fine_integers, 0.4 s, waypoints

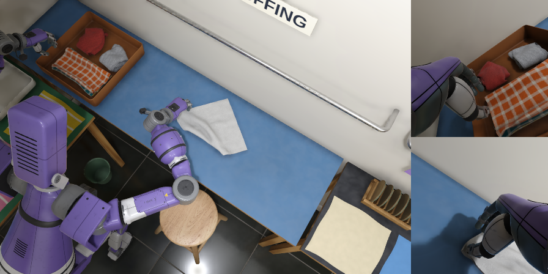R 658 -180 804, 25 -5 -97, 95 -18 26, 34, tips 18 21 125, 21 69 125, 4 70 125, -12 70 122. L 584 415 929, 14 -2 -99, -99 9 -14, 30, tips 15 -24 124, 21 -70 125, 4 -69 125, -13 -70 122. Base. Camera 156 -570 2126, 31 16 -93, 49 -87 1
65755,-17964,80376,22593,18715,2448,3380,1815,2051,12509,2107,6910,12542,395,6952,12549,-1243,7006,12201,58396,41538,92867,-20542,22456,-1672,3044,1495,-2397,12438,2108,-6951,12522,377,-6931,12504,-1278,-7002,12180,0,0,0

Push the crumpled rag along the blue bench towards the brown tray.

66066,-13074,80051,21851,19583,2560,3360,1752,2042,12510,2105,6929,12546,398,6973,12576,-1241,7012,12198,58446,41570,92787,-20546,22463,-1674,3080,1502,-2293,12468,2097,-6971,12469,380,-6925,12508,-1295,-6957,12178,-47,-27,-2
